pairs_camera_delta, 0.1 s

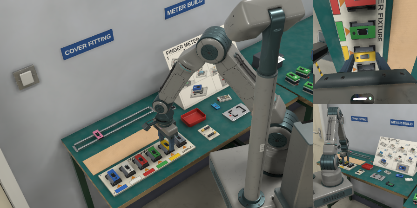R 44 168 1591, 8 77 63, -59 -48 65, 59. Base. Camera 1174, -8 -77 -63

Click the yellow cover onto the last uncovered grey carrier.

position x=+0 y=-2 z=-2 rotation rx=+0.1 ry=-0.1 rz=+0.0 grip=-10 | base forward=+0 left=+0 turn_left=+0.0
